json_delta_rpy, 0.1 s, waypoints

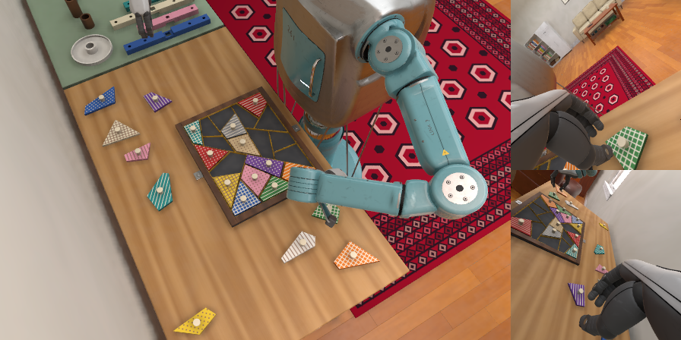R 448 -339 182, 0 0 -100, 42 91 0, 25, tips 15 27 124, 21 67 125, 4 66 125. L 255 342 74, 0 0 -100, 97 26 0, 25, tips 15 -27 124, 21 -67 125, 4 -67 125. Base. Camera 614 622 986, -22 -42 -88, -87 49 -1

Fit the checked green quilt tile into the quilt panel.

{"right": {"position": {"x": 0.2, "y": 1.1, "z": -0.1}, "thumb": {"thumb_x": -0.1, "thumb_y": 0.1, "thumb_z": 0.0}, "index": {"index_x": 0.0, "index_y": -0.1, "index_z": 0.0}, "middle": {"middle_x": 0.0, "middle_y": 0.1, "middle_z": 0.0}}, "left": {"position": {"x": -3.1, "y": 11.9, "z": -43.0}, "rotation": {"roll": 0.0, "pitch": -0.1, "yaw": 0.0}, "grip": 0.20, "thumb": {"thumb_x": 0.0, "thumb_y": -4.0, "thumb_z": 0.0}, "index": {"index_x": 0.0, "index_y": 3.0, "index_z": 0.0}, "middle": {"middle_x": 0.0, "middle_y": 4.0, "middle_z": 0.0}}, "base": {"forward": 0.3, "left": -0.4, "turn_left": 0.0}}
